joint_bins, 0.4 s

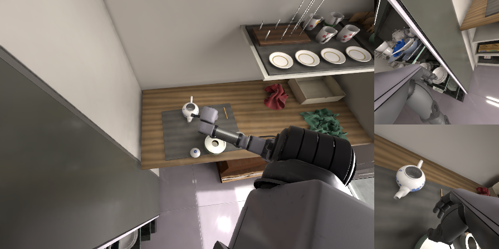R joints -17 26 100 2 -82 88, 304 -478 152, -7 22 -97, 15 -96 -23, 35, tips 15 23 124, 23 75 125, 5 70 125, -11 40 66, -27 38 59. L joints -53 2 115 1 -30 2, 130 280 111, -9 0 -100, -100 0 9, 96, tips 15 12 123, 26 -105 124, 5 -106 125, -16 -106 122, -40 -102 103. Torso joints 745. Base. Head -60 63. Camera 192 -54 988, 23 -39 -89, -86 -51 0

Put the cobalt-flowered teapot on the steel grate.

190 144 67 186 133 57 55 128 135 126 128 123 127 128 123 127 128 128 128 128 128 127 128 128 128 128 128 128 255 128 128 128 128 128 128 128 128 128 128 128 128 128 128 128 128 128 128 128 128 128
